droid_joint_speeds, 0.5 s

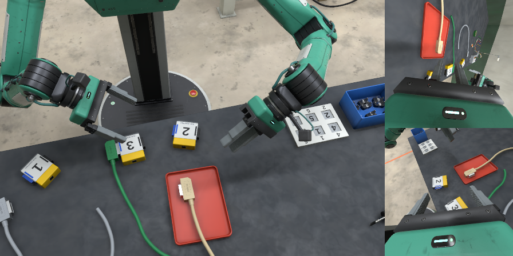R joints 31 23 -22 122 69 -85 161, 526 -55 149, 22 78 -59, 96 -28 0, 103. L joints 44 43 -31 102 -88 71 45, 635 182 153, 26 -77 -58, 3 -59 80, 31. Torso joints 616. Camera 1010 32 846, -53 8 -85, 15 99 0

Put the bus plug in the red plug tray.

[0.00, 0.00, 0.00, 0.00, 0.00, 0.00, 0.00, 0.06, 0.00, 0.00, 0.00, 0.00, 0.00, 0.00, 0.01, 0.72, 0.000]
